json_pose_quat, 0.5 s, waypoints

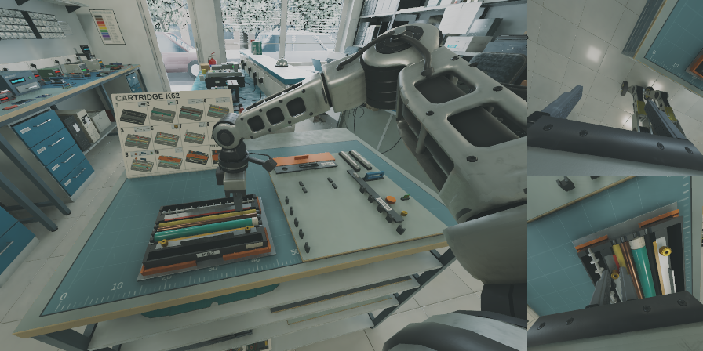R 477 -129 63, 0 0 -100, -94 34 1, 17. L 333 391 220, 0 0 -100, 0 -100 0, 110. Base. Head -25 37. Camera 119 -37 429, 72 -34 -60, -42 -91 0
{"right": {"position": [0.477, -0.129, 0.063], "rotation": [0.001, 0.576, -0.817, -0.003], "gripper": 0.017}, "left": {"position": [0.333, 0.391, 0.220], "rotation": [0.000, -1.000, 0.000, 0.000], "gripper": 0.110}, "base": [0.000, 0.000, 0.000], "head": [-0.437, 0.644]}

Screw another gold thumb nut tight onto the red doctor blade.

{"right": {"rotation": [0.001, 0.691, -0.723, -0.003], "gripper": 0.019}}
